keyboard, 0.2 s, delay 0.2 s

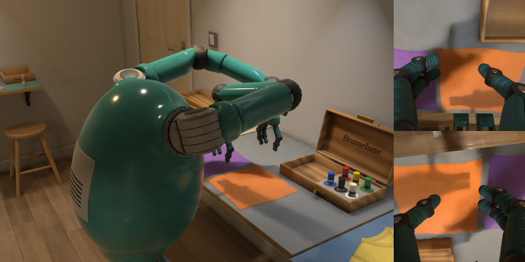R 77 675 1427, 0 100 0, -47 0 88, 55, tips 0 -37 145, 12 36 147, -12 36 147. L 266 677 1524, 0 100 2, 46 1 -89, 56, tips 0 37 145, 12 -36 146, -12 -36 146. Base. Camera 796, -1 37 93, 100 2 0

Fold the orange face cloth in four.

L> x1 B -9 -15 -0.1
